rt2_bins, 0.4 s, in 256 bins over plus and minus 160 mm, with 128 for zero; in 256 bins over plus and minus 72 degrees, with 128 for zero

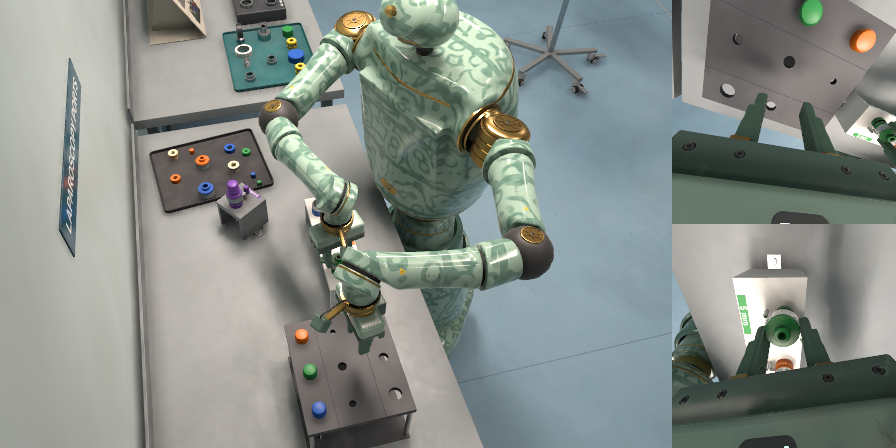R 417 132 137, -2 -1 -100, 99 -17 -1, 35. L 538 362 231, 0 0 -100, -23 -97 0, 40. Base. Camera 920 810 1254, -38 -52 -76, -80 59 0

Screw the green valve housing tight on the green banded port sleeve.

0 128 126 130 131 128 128 201 128 128 128 128 128 128 163 128 128 128
